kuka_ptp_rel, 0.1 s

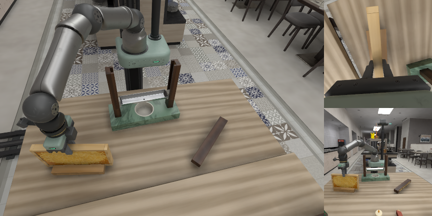R joints 37 63 25 47 -23 74 83, 665 -323 155, 0 0 -100, -98 20 0, 25. Torso joints 514. Camera 1010 -120 747, -60 21 -77, 24 97 8

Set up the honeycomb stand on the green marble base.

PTP_REL {A1 -0.04, A2 -0.64, A3 -0.01, A4 -0.28, A5 0.25, A6 0.82, A7 -0.13}
GRIP(14.3)
